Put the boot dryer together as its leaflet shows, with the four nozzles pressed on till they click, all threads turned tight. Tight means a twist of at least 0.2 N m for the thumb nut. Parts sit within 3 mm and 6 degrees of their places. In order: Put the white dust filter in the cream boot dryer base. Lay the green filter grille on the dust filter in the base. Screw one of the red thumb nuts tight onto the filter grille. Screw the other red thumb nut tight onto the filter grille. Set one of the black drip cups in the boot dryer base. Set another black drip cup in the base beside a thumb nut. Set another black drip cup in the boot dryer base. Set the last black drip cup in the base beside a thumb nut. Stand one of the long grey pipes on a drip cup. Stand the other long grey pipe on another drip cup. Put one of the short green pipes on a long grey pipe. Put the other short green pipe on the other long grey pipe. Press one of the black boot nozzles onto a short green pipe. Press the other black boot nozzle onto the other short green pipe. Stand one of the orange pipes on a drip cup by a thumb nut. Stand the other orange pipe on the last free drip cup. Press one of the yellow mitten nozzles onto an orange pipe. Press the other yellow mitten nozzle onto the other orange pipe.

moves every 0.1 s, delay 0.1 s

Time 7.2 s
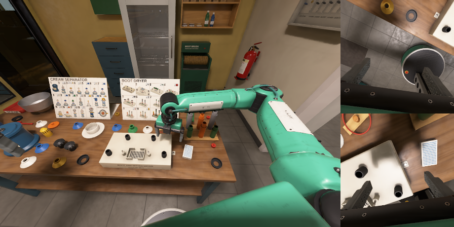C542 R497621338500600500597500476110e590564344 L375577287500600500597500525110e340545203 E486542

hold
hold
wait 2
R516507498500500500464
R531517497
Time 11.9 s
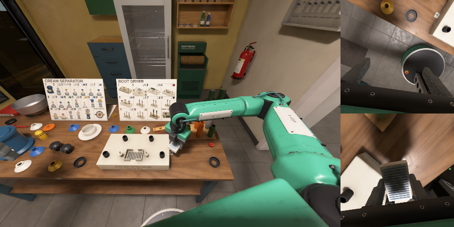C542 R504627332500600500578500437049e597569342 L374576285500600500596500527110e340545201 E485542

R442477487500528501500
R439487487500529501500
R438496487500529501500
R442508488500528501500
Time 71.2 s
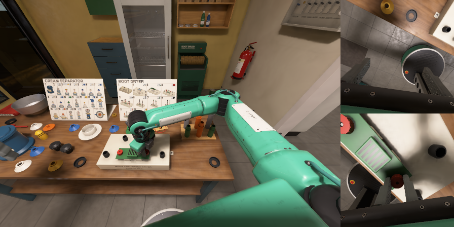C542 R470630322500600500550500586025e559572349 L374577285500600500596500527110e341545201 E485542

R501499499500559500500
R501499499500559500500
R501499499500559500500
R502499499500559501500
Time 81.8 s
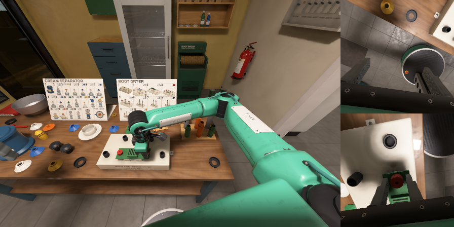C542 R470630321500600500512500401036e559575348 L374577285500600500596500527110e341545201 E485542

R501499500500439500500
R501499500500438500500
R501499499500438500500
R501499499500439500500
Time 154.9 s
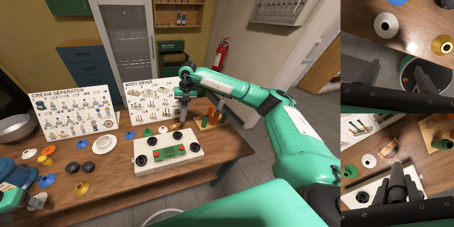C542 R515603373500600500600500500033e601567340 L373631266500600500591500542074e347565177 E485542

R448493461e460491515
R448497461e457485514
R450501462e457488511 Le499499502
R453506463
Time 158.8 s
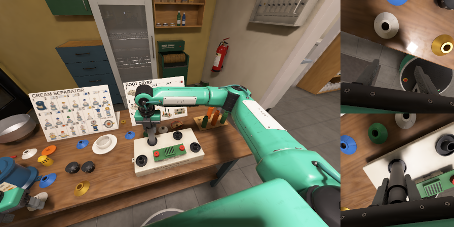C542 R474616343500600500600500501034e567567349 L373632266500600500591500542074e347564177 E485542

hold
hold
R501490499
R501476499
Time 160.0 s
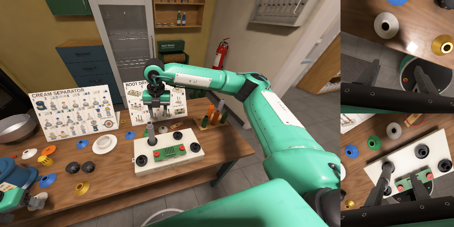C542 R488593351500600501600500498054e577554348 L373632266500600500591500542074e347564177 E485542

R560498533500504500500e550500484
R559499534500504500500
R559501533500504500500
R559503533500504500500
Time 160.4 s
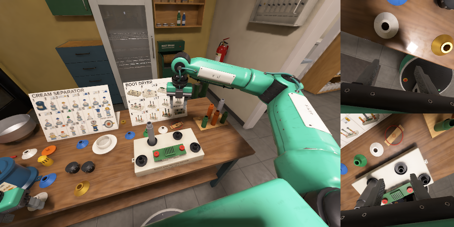C542 R512592365500600500600500493054e598553342 L373632266500600500591500542074e347564177 E485542

R559504533500504500500
R559504533500504499500
R559506533501504499500
R558507533501503500500
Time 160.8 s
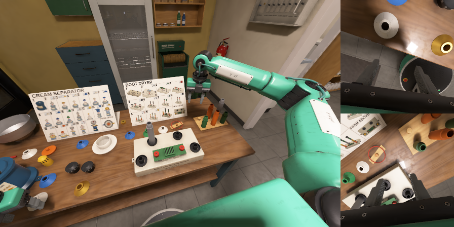C542 R536594380500600500599500487054e614555334 L373632266500600500591500542074e347564177 E485542

R558508533500504500500e520502485
R558509533500504500500e516501487
R557512533501504499500e512503490
R557514532501504499500e507504494
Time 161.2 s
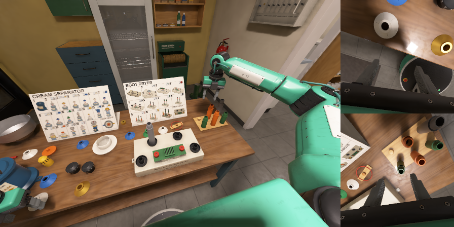C542 R560599394499600500598501482054e623557327 L373632266500600500591500542074e347564177 E485542

R555515531500504500500
R552516530501504500500
R543515524
R532512518501502499500
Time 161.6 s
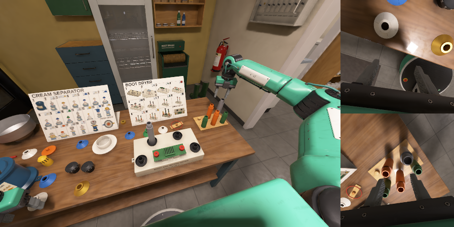C542 R582605407500600500597500476054e625558325 L372631266500600500591500542074e347564177 E485542

R517507510
hold
R500499500
hold
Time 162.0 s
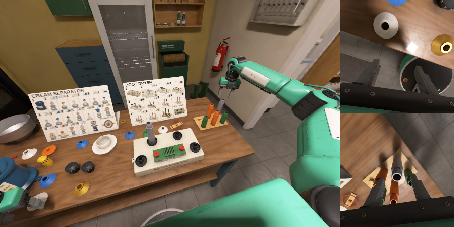C542 R589608411500600500597500475054e625559325 L373631266500600500591500542074e347564177 E485542

hold
R500499499
hold
R499499498
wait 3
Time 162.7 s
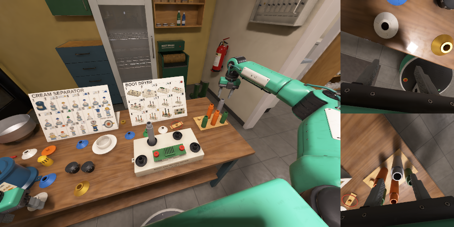C542 R588608411500600500597500475054e625559325 L373631266500600500591500542074e347564177 E485542

R501511499500501501500
R501523500
R501530500
R500530500
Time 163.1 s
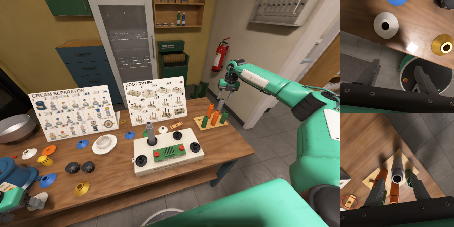C542 R589612411500600500597500474054e625561325 L373632266500600500591500542074e347564177 E485542

R500528499
R500525498
R500519499500500500500
R500513499
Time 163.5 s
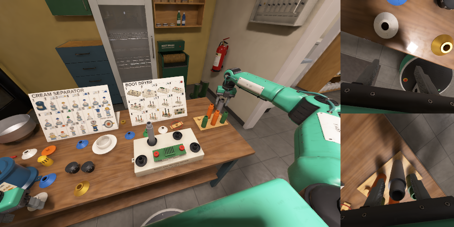C542 R589624411500600500597500474054e625565325 L373631266500600500591500542074e347564177 E485542

R500506499
hold
hold
hold
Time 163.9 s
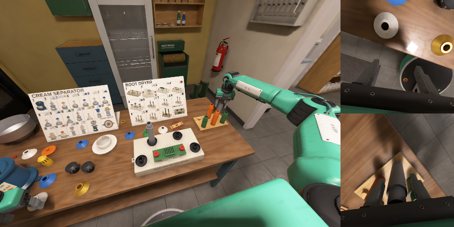C542 R589628411500600500597500474054e625566325 L373631266500600500591500542074e347564177 E485542

hold
R500499499500500500470
hold
hold
hold
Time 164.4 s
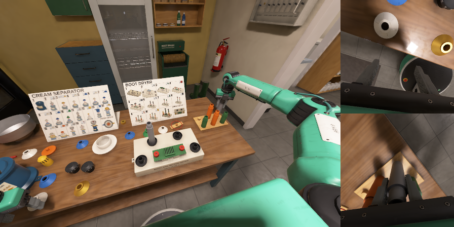C542 R589628411500600500597500474034e625566325 L373631266500600500591500542074e347564177 E485542

R500494500
R500484500
R500475499
R500471498
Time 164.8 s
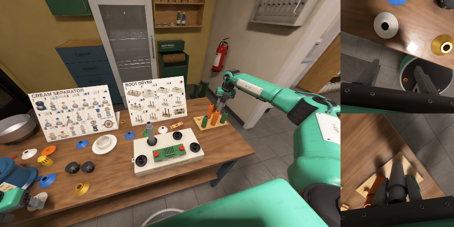C542 R588624411500600500597500474034e625566325 L372631266500600500591500542074e347564177 E485542

R499464498
R496454496e499481503
R491446493
R485443487
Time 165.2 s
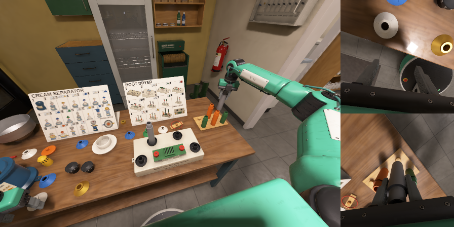C542 R587608410500600500597500474034e625560324 L372631266500600500591500542074e347564177 E485542

R475447481
R466456474
R458469469
R453482465
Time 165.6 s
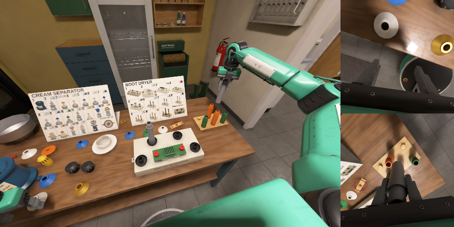C542 R576588402500600501597500474034e625553325 L373631266500600500591500542074e347564177 E485542

R450494462
R449503462
R450510462
R450515463e488501510
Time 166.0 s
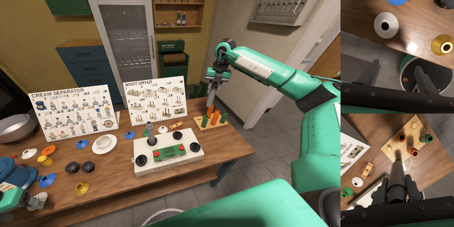C542 R555586386500600501597500474034e624552326 L373631266500600500591500542074e347564177 E485542

R451518463
R451520463
R452522463
R452523463499499500500
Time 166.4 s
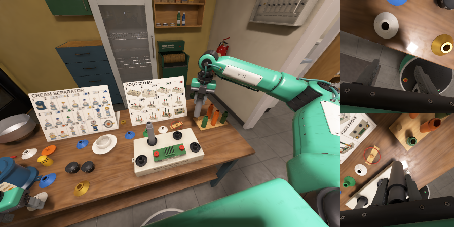C542 R535593371500600501597500474034e619554330 L373631266500600500591500542074e347564177 E485542

R453522465
R455520466
R462516471
R472512478e480503511
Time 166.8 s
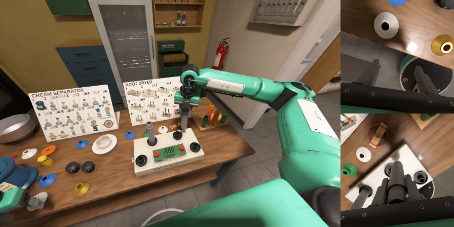C542 R516602357501600500597499475034e608558337 L373631266500600500591500542074e347564177 E485542

R483506486
R492502493
hold
hold
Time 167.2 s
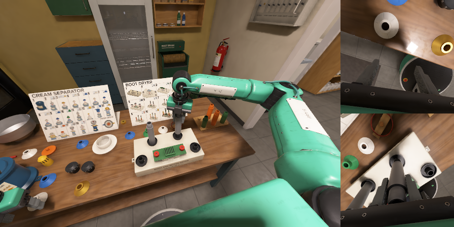C542 R510605352500600500597500475034e602559340 L373632266500600500591500542074e347564177 E485542

hold
hold
hold
R502499499
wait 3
R502503500
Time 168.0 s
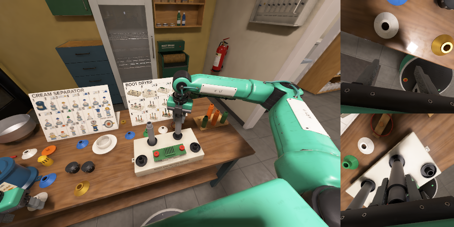C542 R510605352500600500597500475034e602559340 L373632266500600500591500542074e347564177 E485542

R502506500
R501508500501500501500
R501509500
R501511500
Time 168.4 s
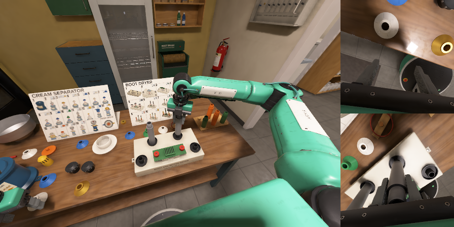C542 R510608352500600500597501475034e602560340 L373632266500600500591500542074e347564177 E485542

R501512499
R501512499
R501511499
R501508500
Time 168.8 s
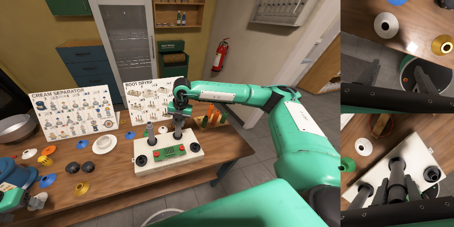C542 R510613352499600501597501475034e603562340 L373632266500600500591500542074e347564177 E485542

R501505500
hold
hold
hold
R501500499500500500521
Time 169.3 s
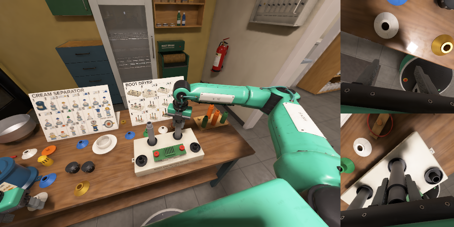C542 R510615353499600500597501475034e603564340 L373632266500600500591500542074e347564177 E485542

hold
hold
hold
R501491500
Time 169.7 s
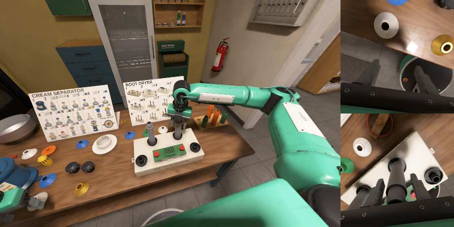C542 R510616352499600500597501475055e603564340 L373632266500600500591500542074e347564177 E485542

R501478500
R501468499
R501465498
R503464500
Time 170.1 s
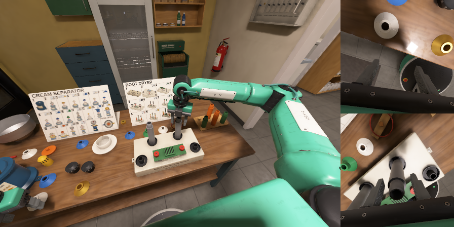C542 R510608353499600501597501475055e603560340 L373632266500600500591500542074e347564177 E485542

R507464503
R520469509
R538479517e526489485
R553490524
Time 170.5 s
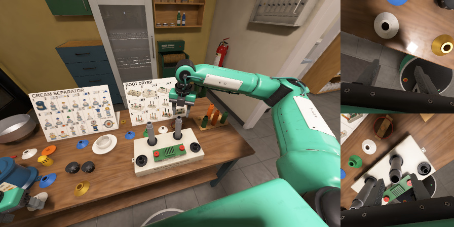C542 R514594354499600501597501475055e605555339 L373632266500600500591500542074e347564177 E485542

R559499527
R560506527
R560510528
R559513527500501499500
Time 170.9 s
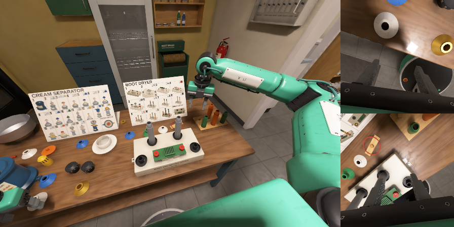C542 R536592365499600500597501475055e620555329 L373631266500600500591500542074e347564177 E485542

R558516527e525505477
R557518527e521502478
R558520527
R556522526
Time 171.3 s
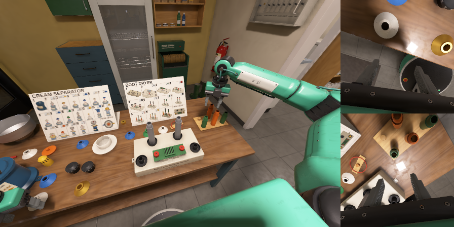C542 R560600377500600500597500474055e632557319 L373632266500600500591500542074e347564177 E485542

R555525525
R552528524
R548531522
R537532517
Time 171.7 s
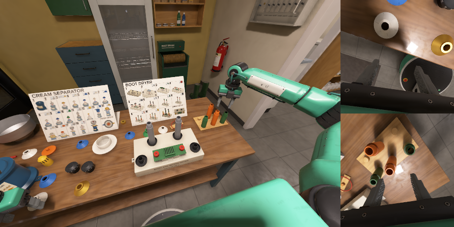C542 R582610388500600500597500474055e637560313 L372631266500600500591500542074e347564177 E485542

R524530511
R511521505
hold
R500501500
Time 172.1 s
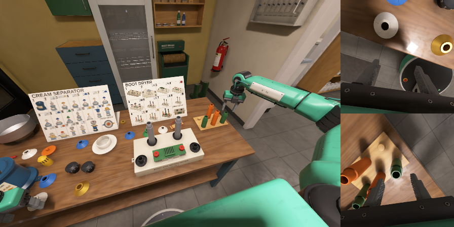C542 R594622393500600500597500474055e638563311 L372631266500600500591500542074e346564177 E485542

hold
hold
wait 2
R498499499
hold
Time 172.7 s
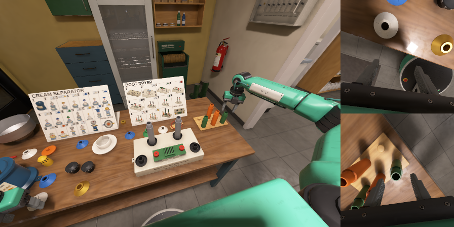C542 R594623394500600500597500474055e638563311 L372631266500600500591500542074e347564177 E485542

hold
hold
R500511500
R500523500
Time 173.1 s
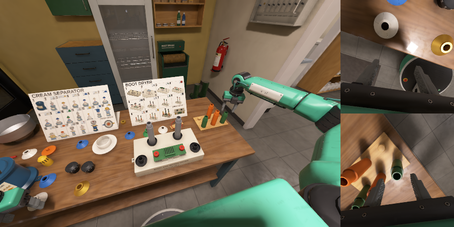C542 R593623394500600500597500474055e638563311 L372631266500600500591500542074e347564177 E485542

R500530500500499500500
R500528500
R500523499
R500516499
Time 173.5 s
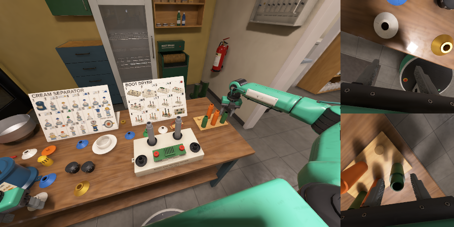C542 R593633394500600500597500475055e637566312 L372631266500600500591500542074e347564177 E485542

R500508499
hold
hold
hold
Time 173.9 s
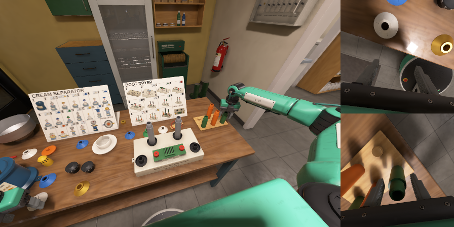C542 R593638394500600500597500475055e636568312 L372631266500600500591500542074e347564177 E485542

R501499499500500500470
hold
hold
hold
hold
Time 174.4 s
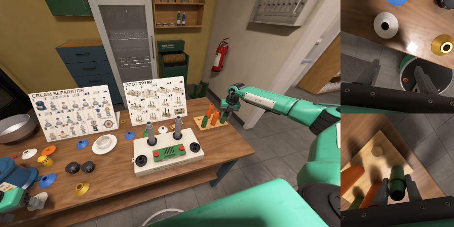C542 R593638394500600500597500475033e636568312 L372631266500600500591500542074e347564177 E485542

hold
R500493499
R500483499e500493501
R500475497e502490499
R500471493
R497466485
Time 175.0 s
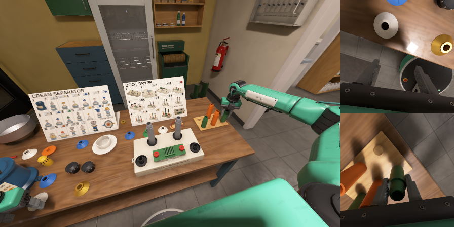C542 R593633394500600500597500475033e637565312 L372632266500600500591500542074e347564177 E485542

R490458476 L500499499
R481454469
R472453466
R465454465
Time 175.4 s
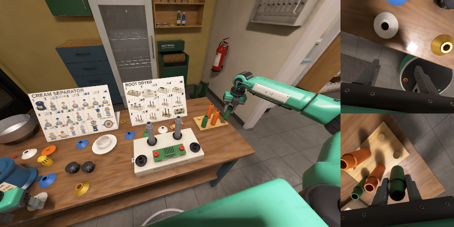C542 R589617385500600501597500475033e641561307 L372631266500600500591500542074e346564177 E485542

R459457466
R456460468
R453463469499500500500e488489516
R450465470
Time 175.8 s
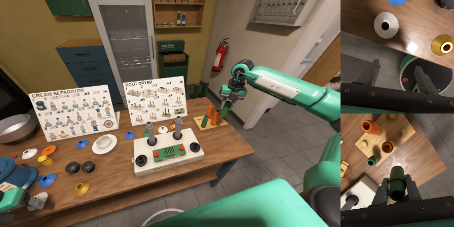C542 R574599372500600501597500475033e641558308 L372631266500600500591500542074e347564177 E485542

R447467471
R445471473
R443475476e467488534
R439480478e462487536
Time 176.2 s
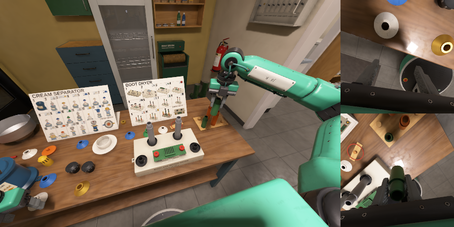C542 R553586360501600500597499475033e632554318 L372632266500600500591500542074e347564177 E485542

R437486482e455487537
R437493487e451490536
R440500493e451493532
R449507497
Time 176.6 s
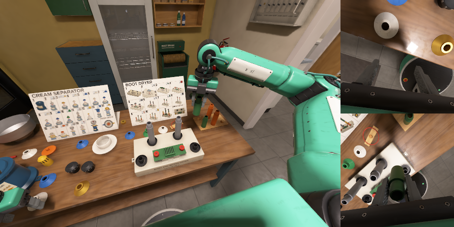C542 R527580353501600500597499475033e615548333 L373632266500600500591500542074e347564177 E485542

R462510501
R477508502
R491503501
hold
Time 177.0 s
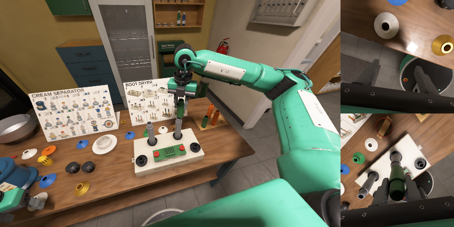C542 R510583352501600500597499475033e600548341 L373632266500600500591500542074e347564177 E485542

R502499499
hold
hold
hold
R503500500
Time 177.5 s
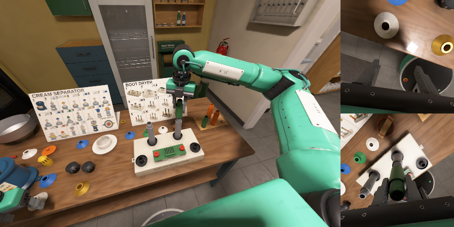C542 R510584352500600500597500475033e600548341 L373632266500600500591500542074e347564177 E485542

hold
hold
hold
R501501500
R501504500
